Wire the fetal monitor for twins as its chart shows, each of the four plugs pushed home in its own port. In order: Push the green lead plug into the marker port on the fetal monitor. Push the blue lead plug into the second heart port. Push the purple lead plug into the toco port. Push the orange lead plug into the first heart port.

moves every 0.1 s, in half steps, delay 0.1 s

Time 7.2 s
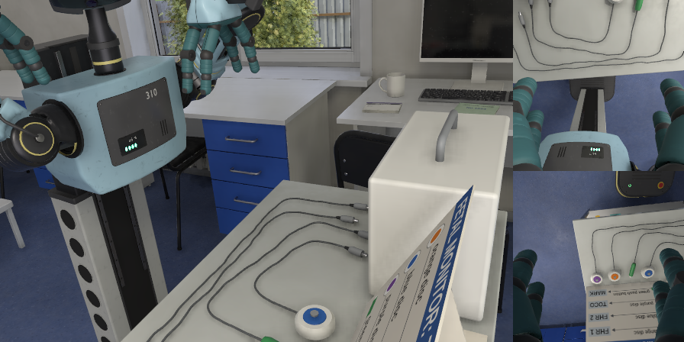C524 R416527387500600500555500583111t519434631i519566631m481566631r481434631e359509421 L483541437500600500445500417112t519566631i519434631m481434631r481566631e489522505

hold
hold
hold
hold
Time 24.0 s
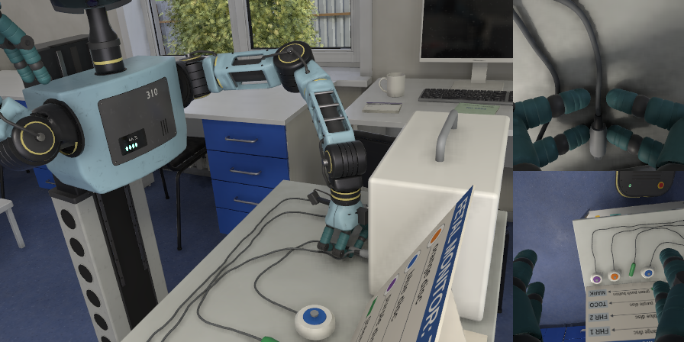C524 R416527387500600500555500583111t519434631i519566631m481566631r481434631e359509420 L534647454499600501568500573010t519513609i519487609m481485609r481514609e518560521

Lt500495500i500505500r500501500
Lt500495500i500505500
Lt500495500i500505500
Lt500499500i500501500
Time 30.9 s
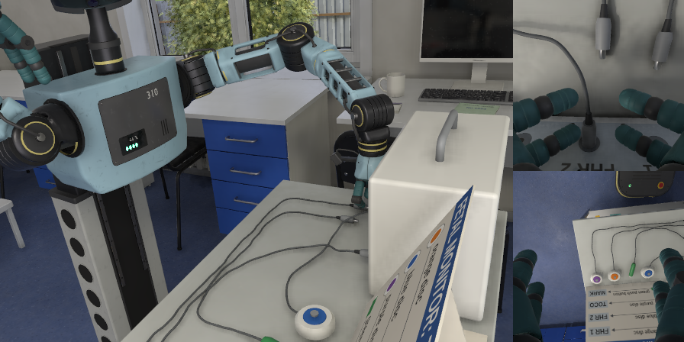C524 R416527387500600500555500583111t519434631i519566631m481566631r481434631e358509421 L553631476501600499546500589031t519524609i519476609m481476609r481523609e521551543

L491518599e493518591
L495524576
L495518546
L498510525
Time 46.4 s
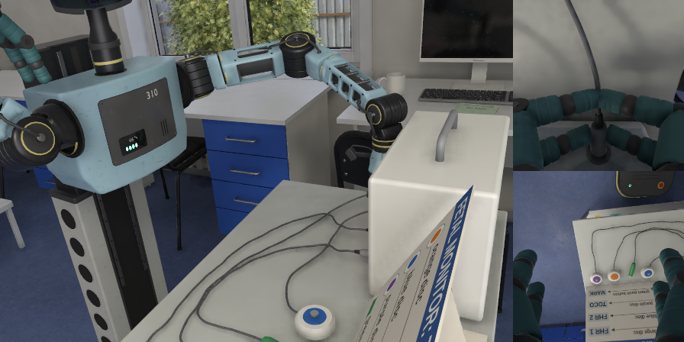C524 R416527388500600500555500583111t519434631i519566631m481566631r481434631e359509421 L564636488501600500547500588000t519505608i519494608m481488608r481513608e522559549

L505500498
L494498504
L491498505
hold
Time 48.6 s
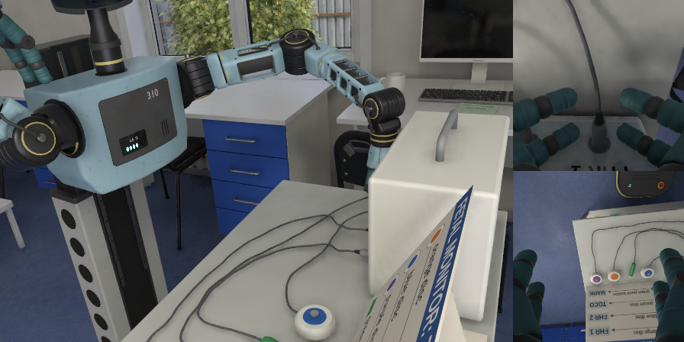C524 R417527387500600500555500583111t519434631i519566631m481566631r481434631e359510421 L562632489502600499547500588034t519525611i519475610m481475610r481525610e522556552

L405422502t500507505i500493505m500494505r500507505
L395424500t500513513i500483518m500483518r500517518
L398430499t500508508i500491509m500491509r500509509
L413442499t500517512i500484512m500484512r500516512e488470523
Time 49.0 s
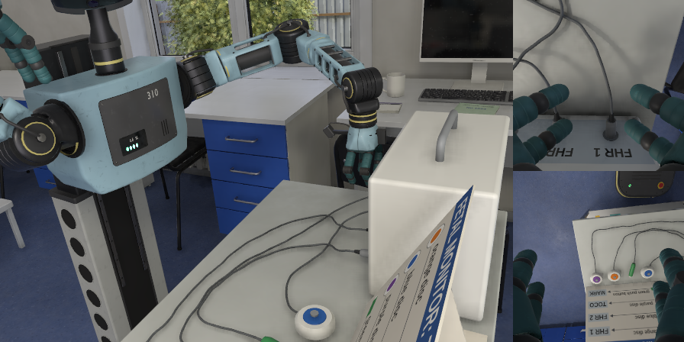C524 R417527388500600500555500583111t519434631i519566631m481566631r481434631e359509421 L550620489502600499547500588054t519535619i519466619m481466619r481535619e520551560

L433456499i500487506m500487506r500513506
L458472501t500509504
hold
hold
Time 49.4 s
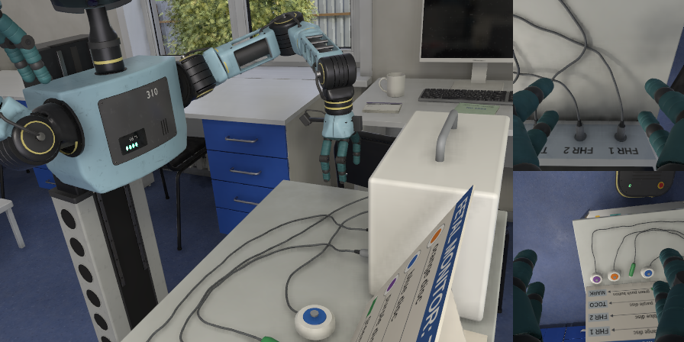C524 R416527387500600500555500583111t519434631i519566631m481566631r481434631e359509420 L538612489502600499547500588087t519552631i519449631m481449631r481551631e518547563

hold
hold
hold
hold
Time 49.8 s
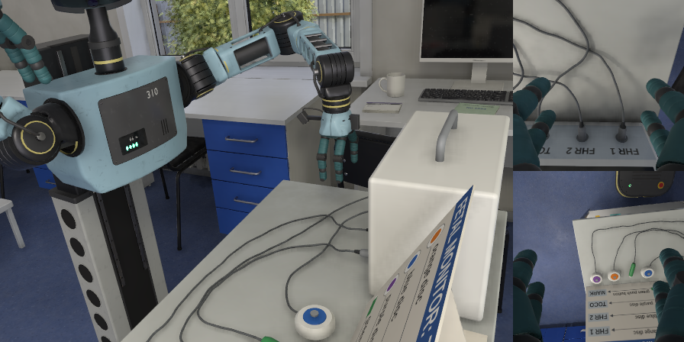C524 R417527387500600500555500583111t519434631i519566631m481566631r481434631e358509420 L537611489501600499547500588090t519553631i519447631m481447631r481553631e518546563

hold
hold
hold
hold
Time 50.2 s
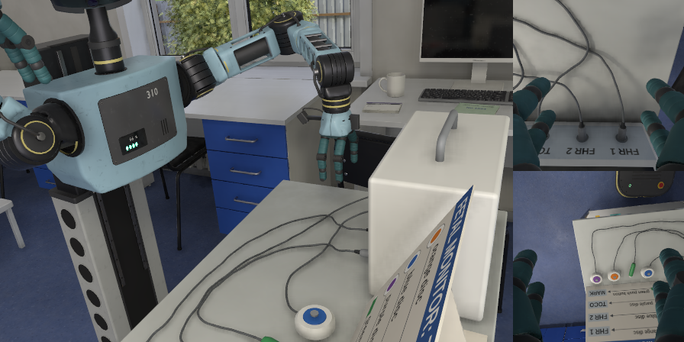C524 R417527387500600500555500583111t519434631i519566631m481566631r481434631e358509420 L537611489501600499547500588090t519553631i519447631m481447631r481553631e518546563

done
